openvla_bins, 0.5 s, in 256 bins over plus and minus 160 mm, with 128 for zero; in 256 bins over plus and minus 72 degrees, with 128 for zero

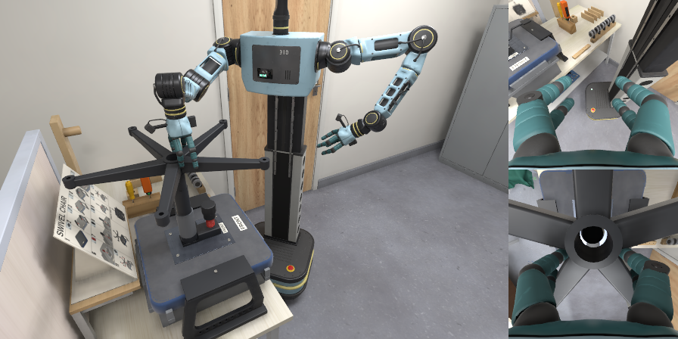R -218 -40 897, 3 85 53, -44 -46 77, 61, tips 18 -38 131, 19 39 131, -19 66 130, -19 -64 131. L 296 -103 1220, -72 35 60, 41 -48 77, 59, tips 19 38 131, 19 -37 131, -19 -37 131, -19 37 131. Base. Camera 1635, -2 -85 -52

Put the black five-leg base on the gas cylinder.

128 139 134 128 128 128 105 128 128 128 127 128 128 128 127 129 128 127 129 128 128 128 128 128 128 137 128 128 128 128 128 128 128 128 128 128 128 128 128 128 128
